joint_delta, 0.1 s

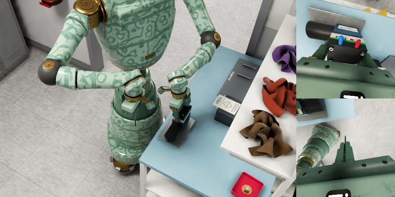R joints 83 57 -89 116 114 -103 -119, 406 -258 224, 0 0 -100, 50 -86 0, 3. L joints 56 3 -78 81 80 -116 136, 434 -19 97, 16 10 -98, -41 91 3, 80. Torso joints 433. Base. Camera 1084 -664 1296, -52 36 -77, 56 83 1

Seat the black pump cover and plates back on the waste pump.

R500501500500500500499497 L494499498493488513492490 B500500500
